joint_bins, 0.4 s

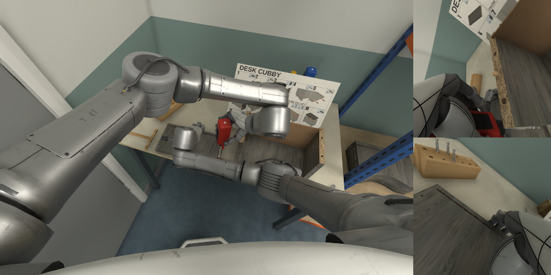R joints 34 6 -64 70 -3 -78 92, 609 17 806, -2 1 -100, 94 -35 -3, 104, tips 6 -37 116, 25 137 118, 7 136 118, -12 136 115. L joints 85 -4 -92 66 -128 103 -95, 520 -111 984, -9 53 -84, -99 -12 3, 35, tips 14 -23 134, 25 -74 135, 7 -75 135, -10 -75 131. Torso joints 888. Base. Head -5 56. Camera 125 -7 1575, 56 -5 -83, -9 -100 0

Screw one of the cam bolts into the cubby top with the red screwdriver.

128 128 128 128 128 128 128 255 128 128 128 128 128 128 128 128 128 128 129 128 128 127 128 127 128 128 128 50 128 128 128 128 128 128 128 128 128 128 128 128 128 128 128 128 128 128
